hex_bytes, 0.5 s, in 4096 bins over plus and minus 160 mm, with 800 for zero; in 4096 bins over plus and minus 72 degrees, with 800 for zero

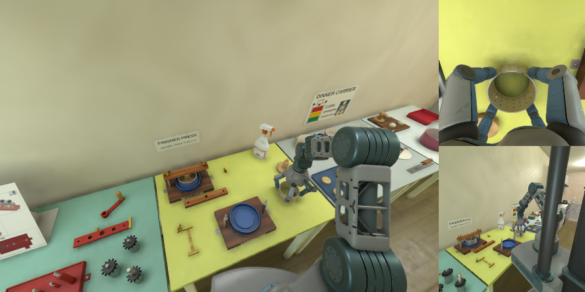R 343 747 498, 0 100 0, -91 0 41, 90, tips 0 -54 157, 54 0 157, 0 55 157, -55 0 157. Base. Camera 1520, 0 68 74, 100 0 0

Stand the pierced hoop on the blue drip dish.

80D8076C380080080087D800800800800800800800800800800800800800800800
